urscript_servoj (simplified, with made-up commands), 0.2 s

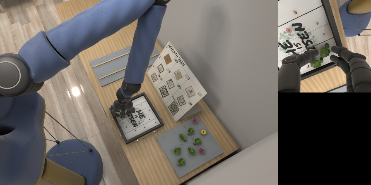R joints 124 59 135 136 21 -23 17, 173 -542 53, 7 10 -99, 8 99 11, 35, tips 0 -29 177, 15 28 178, -15 28 178. Torso joints 848. Base. Camera -342 -615 1187, 50 -3 -87, -9 -100 -2
servoj([2.1708, 1.0322, 2.3604, 2.3691, 0.3722, -0.4008, 0.2972])
rq_move(197)
set_thumb([0.000, -0.029, 0.177])
set_index([0.015, 0.028, 0.178])
set_middle([-0.015, 0.028, 0.178])
set_torso([0.848])
set_base([0.000, 0.000, 0.0000])

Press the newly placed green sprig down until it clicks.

servoj([2.1874, 1.0088, 2.3306, 2.3850, 0.3915, -0.3930, 0.2950])
rq_move(196)
